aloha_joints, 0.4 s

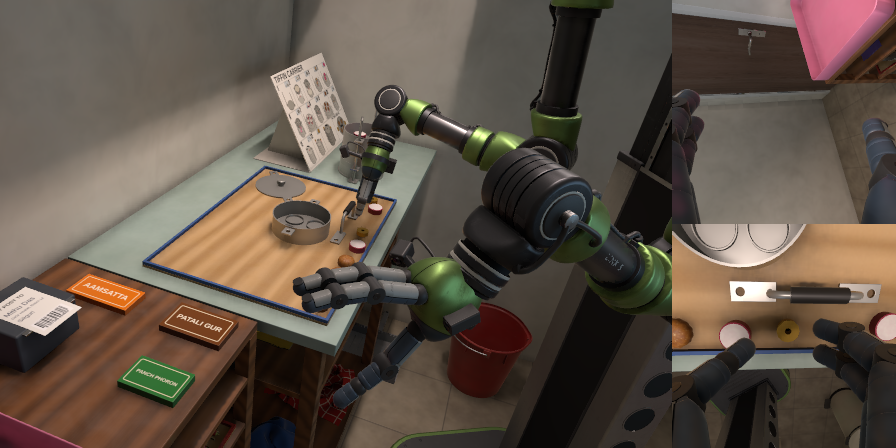R joints 45 -14 112 36 -103 72, 332 -393 100, 8 -14 -99, -40 -91 9, 46, tips 0 -32 145, 12 31 146, -12 31 146. L joints 11 -6 129 0 -92 0, 565 317 324, 92 19 -34, -33 -6 -94, 126, tips 0 75 145, 12 -74 147, -12 -74 147. Torso joints 749. Base. Camera 672 670 663, -22 -84 -49, -97 19 12
[0.195, -0.105, 2.245, -0.003, -1.609, 0.001, 1.00, 0.000, 0.075, 0.145, 0.012, -0.074, 0.147, -0.012, -0.074, 0.147, 0.790, -0.244, 1.954, 0.620, -1.800, 1.258, 0.37, 0.000, -0.032, 0.145, 0.012, 0.031, 0.146, -0.012, 0.031, 0.146, 0.749, 0.000, 0.000, 0.000]

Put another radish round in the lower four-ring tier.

[0.196, -0.106, 2.246, -0.002, -1.609, 0.000, 1.00, 0.000, 0.075, 0.145, 0.012, -0.074, 0.147, -0.012, -0.074, 0.147, 0.646, -0.221, 1.852, 0.686, -1.798, 1.382, 0.37, 0.000, -0.032, 0.145, 0.012, 0.031, 0.146, -0.012, 0.031, 0.146, 0.749, 0.000, 0.000, 0.000]
